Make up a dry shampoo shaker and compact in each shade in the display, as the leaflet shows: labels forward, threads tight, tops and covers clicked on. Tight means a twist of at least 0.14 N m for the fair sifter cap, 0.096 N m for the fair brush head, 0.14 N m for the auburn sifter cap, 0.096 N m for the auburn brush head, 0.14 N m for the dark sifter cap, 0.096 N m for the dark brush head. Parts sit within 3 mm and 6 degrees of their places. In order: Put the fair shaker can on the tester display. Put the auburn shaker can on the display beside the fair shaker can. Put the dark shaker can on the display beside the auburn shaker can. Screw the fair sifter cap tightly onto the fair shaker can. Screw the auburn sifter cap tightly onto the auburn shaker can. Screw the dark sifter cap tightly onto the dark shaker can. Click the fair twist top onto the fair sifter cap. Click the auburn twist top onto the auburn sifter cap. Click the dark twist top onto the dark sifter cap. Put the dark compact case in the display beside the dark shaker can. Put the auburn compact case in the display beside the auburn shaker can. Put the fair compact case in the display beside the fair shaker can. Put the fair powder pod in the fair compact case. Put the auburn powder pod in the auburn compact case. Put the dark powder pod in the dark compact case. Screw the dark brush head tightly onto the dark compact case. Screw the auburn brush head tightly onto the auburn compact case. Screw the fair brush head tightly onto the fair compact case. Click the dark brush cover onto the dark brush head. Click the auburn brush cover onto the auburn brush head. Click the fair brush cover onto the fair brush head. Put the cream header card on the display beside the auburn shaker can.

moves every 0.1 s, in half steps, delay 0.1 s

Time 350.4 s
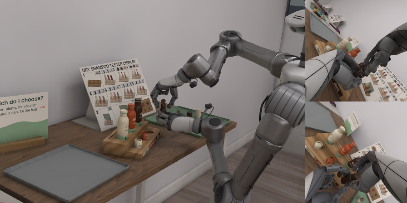C516 R523617663494596528401491507032t515527634i526574635m507577635r489544568e599554721 L524627663443502582582500557020t515469634i525432636m506432635r489453560e583664560

R501498496500492500500t500501500m500497500 Lt496460482
Rr500500501 Lt496460482
Lt496460482
Lt496460482
R502498500t500503500i500498500m500497500 Lt495460482
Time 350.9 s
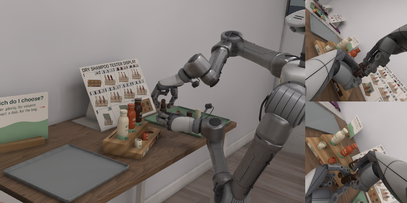C516 R523617663492596528400491502029t515528634i526573635m506573635r489543571e600554723 L524627663443502582582500557020t515469634i525432636m506432635r489453560e583664560

R502498502t501506500i500495500m500494500 Lt495460482
R501498504t501509500i500492500m500491500 Lt495460482
Rt501505500i500493500m500495500 Lt495460482
Rt500499500m500495500 Lt495461482m500519490
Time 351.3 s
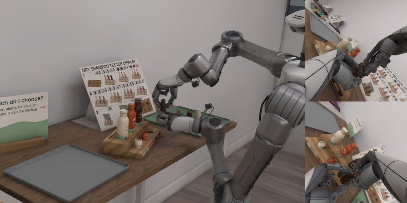C516 R523617664492596528400491502019t516533635i526568635m506567636r489543571e601554723 L524627663443502582582500557020t515469634i525432636m506432635r489453560e583664560

Rt500503499i499500500m500498499 Lt495460482
Rt502517495i498494498m500492497r500500498 Lt495460482
Rt504530489i498489496m500488494r500500497 Lt495460482i497521492m498519491
Rt504535485i498485494m499484492r500500497 Lt495461482
